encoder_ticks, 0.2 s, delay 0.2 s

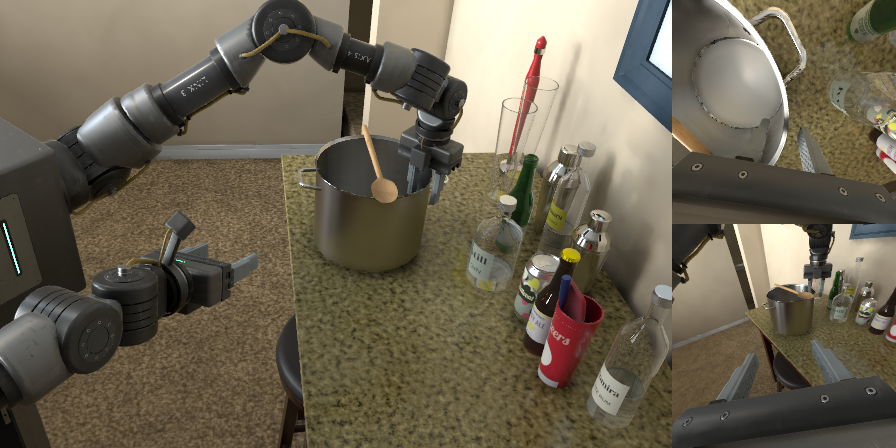R joints 99 1 -87 101 -20 6 -90, 384 260 271, -20 92 -34, 96 26 13, 73. L joints -35 135 -15 64 -47 56 6, 439 726 177, 0 0 -100, 100 -1 0, 40. Torso joints 778. Camera 922 -216 865, -47 65 -60, 78 62 5
3173,2064,1056,3198,1817,2111,1025,73,1647,3583,1877,2776,1513,2684,2121,40,778

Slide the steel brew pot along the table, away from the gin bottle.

3173,2064,1056,3198,1818,2110,1023,73,1648,3582,1878,2780,1513,2681,2122,0,778
